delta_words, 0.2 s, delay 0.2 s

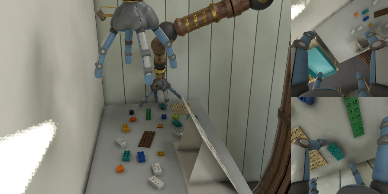R 71 743 1757, 0 100 0, -37 0 93, 113, tips 0 -67 179, 146 0 157, 0 66 179, -146 0 158. L -34 218 784, 0 100 0, -29 0 96, 195, tips 0 110 179, 110 0 179, 0 -110 179, -110 0 179. Camera 769, -2 37 93, 100 5 0

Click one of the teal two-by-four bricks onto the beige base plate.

R down 1 close 15t500509500i500500500m500492500r499500500 L right 0 tipaway 0
